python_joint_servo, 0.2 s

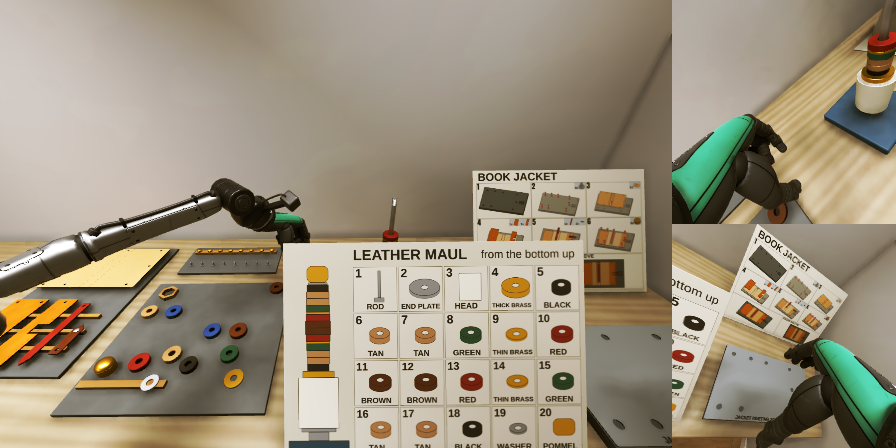R joints 88 110 -55 128 -92 78 -144, 379 -425 251, 0 0 -100, 97 -26 0, 96, tips 15 -12 123, 21 106 124, 4 106 125, -13 107 122, -28 104 102. L joints 92 43 -83 82 82 -52 28, 639 125 105, -7 -24 -97, -96 29 0, 26, tips 15 -19 124, 15 -76 126, 6 -43 74, -10 -40 66, -21 -39 60. Torso joints 229. Base. Camera 158 6 466, 87 6 -49, 7 -100 -1
right.servo_j([1.542, 1.918, -0.955, 2.234, -1.612, 1.365, -2.511])
right.gripper.move(0.096)
right.move_thumb(0.015, -0.012, 0.123)
right.move_index(0.021, 0.106, 0.124)
right.move_middle(0.004, 0.106, 0.125)
right.move_ring(-0.013, 0.107, 0.122)
right.move_little(-0.028, 0.104, 0.102)
left.servo_j([1.601, 0.749, -1.455, 1.436, 1.429, -0.914, 0.491])
left.gripper.move(0.026)
left.move_thumb(0.015, -0.019, 0.124)
left.move_index(0.015, -0.076, 0.126)
left.move_middle(0.006, -0.043, 0.074)
left.move_ring(-0.010, -0.040, 0.066)
left.move_little(-0.021, -0.039, 0.060)
torso.move(0.229)
base.move(0.000, 0.000, 0.000)

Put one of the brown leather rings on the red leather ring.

right.servo_j([1.541, 1.918, -0.956, 2.234, -1.613, 1.364, -2.511])
left.servo_j([1.582, 0.829, -1.507, 1.472, 1.402, -0.870, 0.446])
left.move_index(0.015, -0.075, 0.126)
left.move_middle(0.006, -0.044, 0.074)
left.move_little(-0.022, -0.040, 0.059)
